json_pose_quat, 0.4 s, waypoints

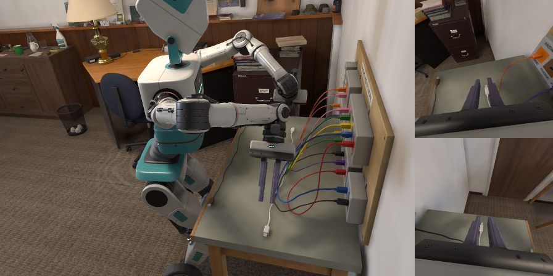R 379 -480 130, -17 -65 -74, -97 25 0, 22. L 535 104 120, 19 64 -74, 96 -28 0, 22. Base. Camera 336 -1166 769, -13 84 -52, 99 9 -11
{"right": {"position": [0.379, -0.480, 0.130], "rotation": [0.284, 0.572, -0.738, 0.218], "gripper": 0.022}, "left": {"position": [0.535, 0.104, 0.120], "rotation": [0.214, -0.747, -0.560, -0.286], "gripper": 0.022}, "base": [0.000, 0.000, 0.000]}

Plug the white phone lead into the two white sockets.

{"right": {"position": [0.378, -0.483, 0.018], "rotation": [0.283, 0.569, -0.741, 0.218]}, "left": {"position": [0.536, 0.101, 0.018], "rotation": [0.217, -0.743, -0.567, -0.284]}}
